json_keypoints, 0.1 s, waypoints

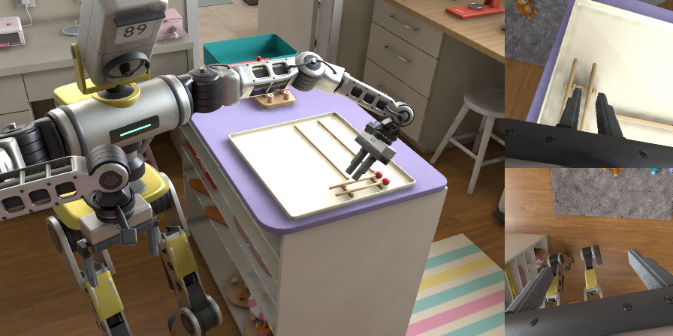R 363 -176 1019, 0 0 -100, 0 -100 0, 110. L 268 574 834, -16 -61 -78, -97 25 0, 22. Base. Camera 1034 -448 1719, -62 53 -58, 63 77 2
{"right": {"points": [363.1, -176.0, 1138.5, 363.0, -110.9, 1018.6, 363.0, -240.9, 1018.5]}, "left": {"points": [286.5, 647.0, 927.7, 247.5, 579.1, 834.3, 288.2, 568.6, 834.5]}, "base": [0.0, 0.0, 0.000]}

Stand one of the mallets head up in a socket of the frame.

{"right": {"points": [362.9, -176.6, 1138.5, 362.8, -111.5, 1018.6, 362.8, -241.5, 1018.5]}, "left": {"points": [283.7, 648.7, 900.9, 244.5, 580.9, 807.6, 285.2, 570.3, 807.7]}, "base": [0.8, 0.0, 0.000]}
